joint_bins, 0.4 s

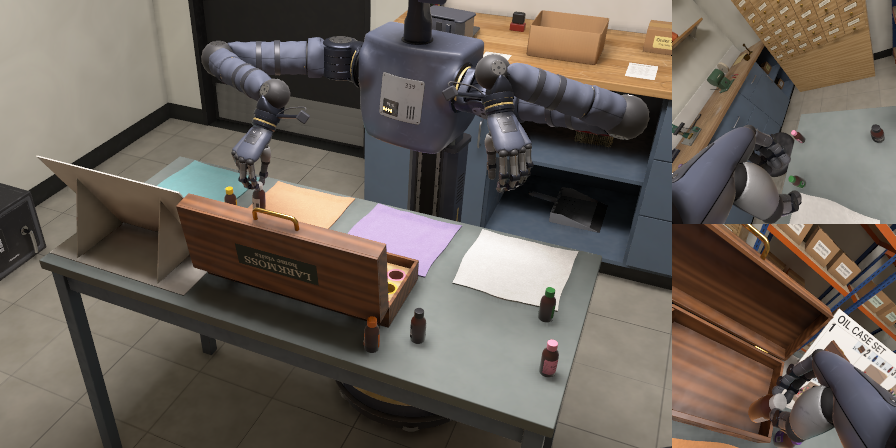R joints 92 56 -89 128 -123 81 -104, 490 -184 991, 0 0 -100, 100 -1 0, 12, tips 14 30 124, 24 58 126, 6 56 125, -10 43 56, -22 42 51. L joints 138 82 -103 137 81 -115 94, 360 378 1122, 0 0 -100, -65 -76 0, 36, tips 15 -22 125, 21 -73 125, 4 -73 125, -13 -73 122, -28 -74 110. Torso joints 669. Base. Camera 1613 860 1885, -67 -49 -56, -58 82 -1

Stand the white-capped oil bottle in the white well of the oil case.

126 75 126 117 122 144 154 0 128 128 128 128 128 128 128 128 128 128 128 128 128 128 128 127 129 127 129 127 129 129 97 128 128 128 128 128 128 128 128 128 128 128 128 128 128 128 130 128 128 128
